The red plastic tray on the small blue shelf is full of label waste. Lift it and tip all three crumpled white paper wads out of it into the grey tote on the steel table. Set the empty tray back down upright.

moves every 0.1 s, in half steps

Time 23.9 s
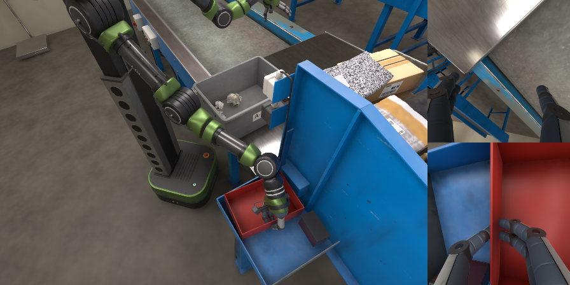C552 R532716322493597476454518587002t500488646i512508646m488506645e460640398 L580680620542588523412533534126t500575645i512426647m488426647e495646568

Rt500497500i500504500m500504500
Rt500491499i500509500m500510501
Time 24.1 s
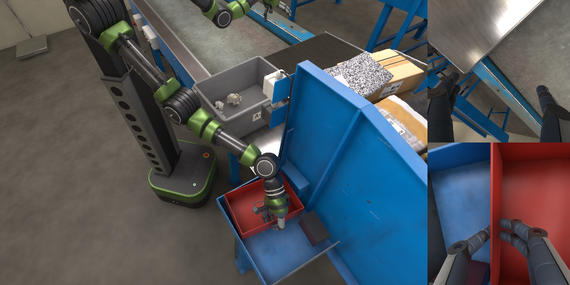C552 R532716322493597476454518587005t500487646i512510646m488508645e460640398 L580680620542588523412533534126t500575645i512426647m488426647e495646568

Rt500493499
Ri500506501m500508502
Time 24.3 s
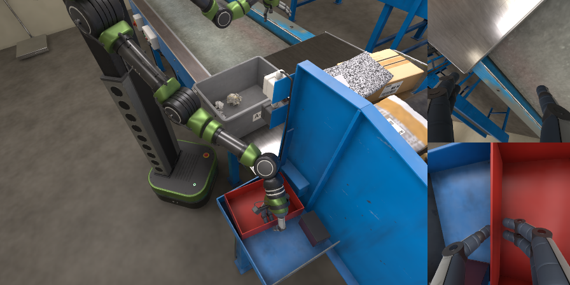C552 R532716322493597476454518587017t500481645i512516646m488514645e460640398 L580680620542588523412533534126t500575645i512426647m488426647e495646568

Rt500499500
R496492501t500496500i500505501m500506501
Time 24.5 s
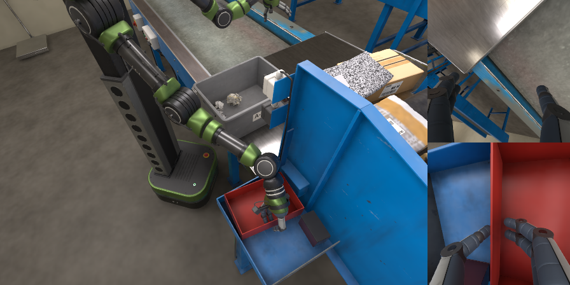C552 R532716322493597476454518587020t500480645i512518647m488517646e460640398 L580680620542588523412533534126t500575645i512426647m488426647e495646568

R496468501m500505500
R496438500i500504500m500505500
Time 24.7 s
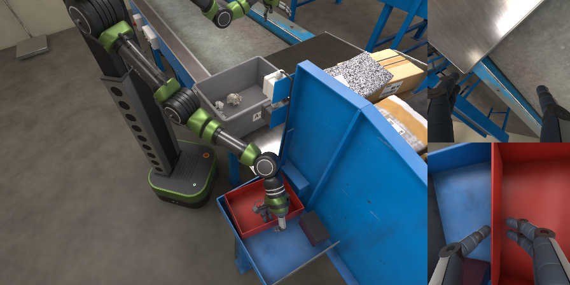C552 R533714322493597476454518587026t500478645i512521647m488520646e460641399 L580680620542588523412533534126t500575645i512426647m488426647e495646568

R493402498t500496500i500505500m500505500
R485378499m500504500
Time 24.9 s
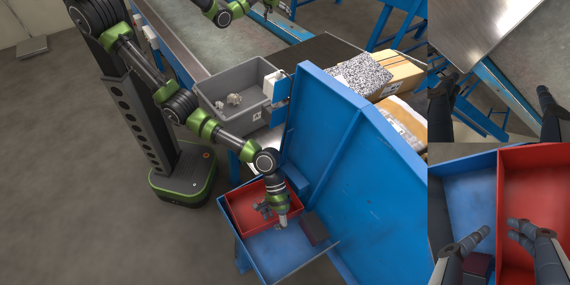C552 R532707322493597476455518587030t500476645i512523647m488523647e458643400 L580680620542588523412533534126t500575645i512426647m488426647e495646568

R473364497t500494500i500506500m500506500
R456364497t500496500i500504500m500504500
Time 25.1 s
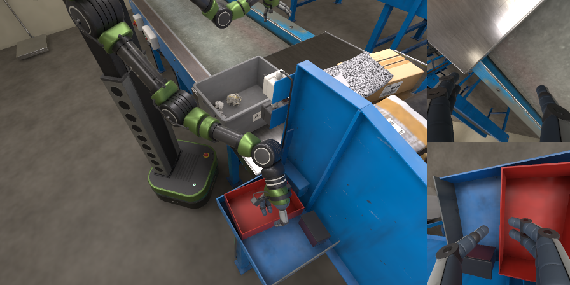C552 R530696322493597476455518587036t500473645i512526647m488526647e456645401 L580680620542588523412533534126t500575645i512426647m488426647e495646568

R436372494t500494500i500506500m500506500
R418386492t500497500i500504500m500504500
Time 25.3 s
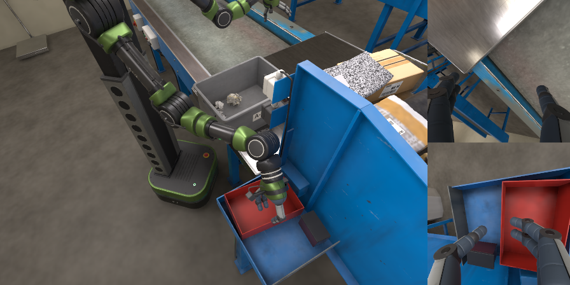C552 R526686321493597476455518587041t500470646i512529647m488528647e453647401 L580680620542588523412533534126t500575645i512426647m488426647e495646568

R412408492t500494500i500506500m500506500
R418430497m500505500
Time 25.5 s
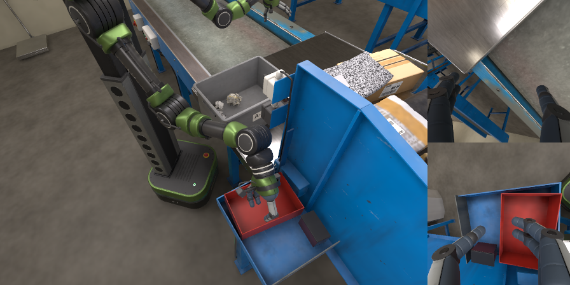C552 R519679321493597476454518587047t500467646i512531647m488531647e450649402 L580680620542588523412533534126t500575645i512426647m488426647e495646568

R440456499
hold
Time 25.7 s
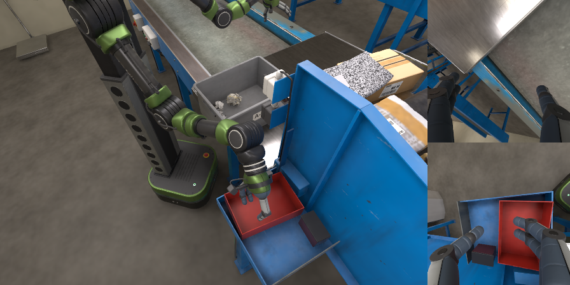C552 R515675321493597476454518587051t500465645i512533647m488533647e447651402 L580679620542588523412533534126t500575645i512426647m488426647e495646568

R484490502501500502500
R494496500
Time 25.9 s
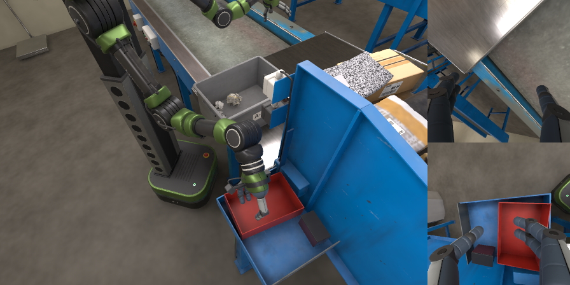C552 R514675321493597476454518587051t500465645i512533647m488534647e446652402 L580680620542588523412533534126t500575645i512426647m488426647e495646568

hold
hold
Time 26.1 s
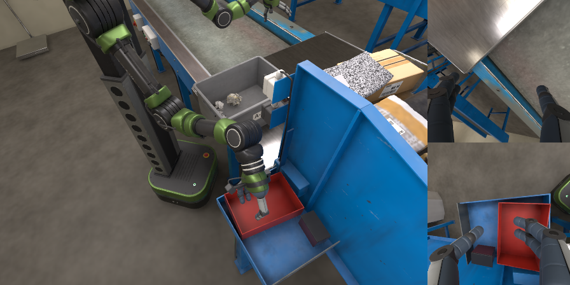C552 R514675321493597476454518587051t500465645i512533647m488534647e447652402 L580680620542588523412533534126t500575645i512426647m488426647e495646568

hold
hold
